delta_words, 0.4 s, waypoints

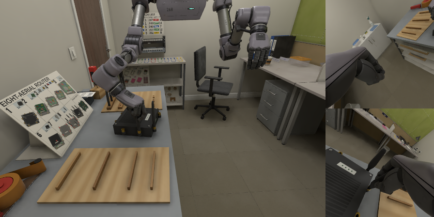R -125 387 652, 4 100 2, 98 -4 -18, 4, tips 14 37 124, 21 56 126, 5 57 125, -12 42 56, -28 40 51. L 375 200 739, 0 100 -1, 28 1 96, 0, tips 14 -39 124, 21 -48 125, 5 -49 125, -11 -51 122, -29 -52 109. Base. Camera 1366, -2 47 88, 100 3 0

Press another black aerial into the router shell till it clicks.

R down 2 tipaway 1 tipleft 1 open 3t500499500i500502500m500501500r500500500l500499500 L left 1 near 1 tipaway 0t501497499i500497500m500500500r499499500l500500500 B500500500
